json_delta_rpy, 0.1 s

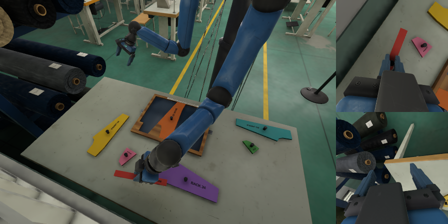R 437 -421 128, 43 -25 -87, -33 85 -41, 94. L 680 318 80, 46 -27 -85, -50 -86 0, 14. Base. Camera 680 545 684, -34 -55 -76, -85 53 -1

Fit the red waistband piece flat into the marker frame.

{"left": {"position": {"x": -10.9, "y": -17.2, "z": 0.3}, "rotation": {"roll": 0.3, "pitch": 0.2, "yaw": 4.0}, "grip": 0.00}}
